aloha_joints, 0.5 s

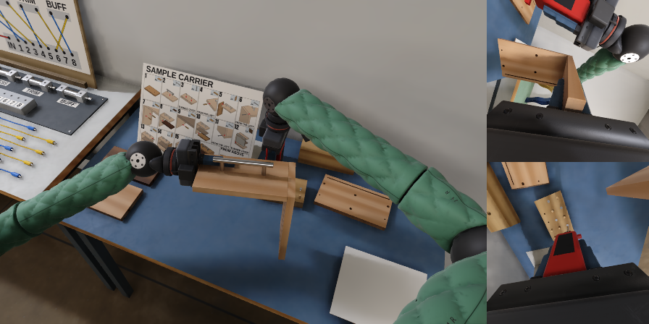R joints 79 32 -84 96 81 -90 -27, 805 -57 202, 0 2 -100, -100 -2 0, 42. L joints 26 39 -36 123 98 -32 58, 658 10 290, 26 -97 0, 19 5 98, 16. Torso joints 753. Base. Camera 181 -216 931, 60 24 -76, 37 -93 0
[0.447, 0.677, -0.637, 2.145, 1.702, -0.558, 1.019, 0.14, 1.374, 0.551, -1.462, 1.679, 1.407, -1.572, -0.478, 0.38, 0.753, 0.000, 0.000, 0.000]

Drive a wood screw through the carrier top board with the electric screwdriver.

[0.436, 0.668, -0.627, 2.143, 1.723, -0.553, 0.999, 0.00, 1.358, 0.549, -1.469, 1.674, 1.391, -1.559, -0.487, 0.29, 0.754, 0.000, 0.000, 0.000]
